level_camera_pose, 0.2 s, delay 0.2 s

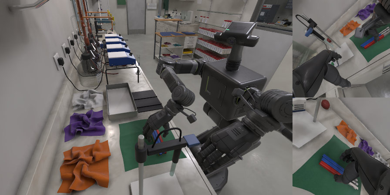R 60 507 414, 0 100 1, -95 0 -31, 56, tips 15 11 124, 21 82 125, 4 82 125, -12 83 122, -27 91 109. L 226 397 256, 0 100 0, 97 0 25, 89, tips 15 3 125, 21 -100 126, 4 -103 125, -12 -101 122, -28 -101 104. Base. Camera 547, 1 57 82, 100 -2 0
R515627354500600501405500469056t500500500i500500500m500500500r500500500l500500500 L557599314500600500597500525089t500500500i500500500m500500500r500500500l500500500 B500500500

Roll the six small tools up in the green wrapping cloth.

R515625356500600501405500469049t500504500i500497500m500498500r500497500l500496501 L554602316500600501597499523081t500497499i500505499m500507500r500506500l501505503
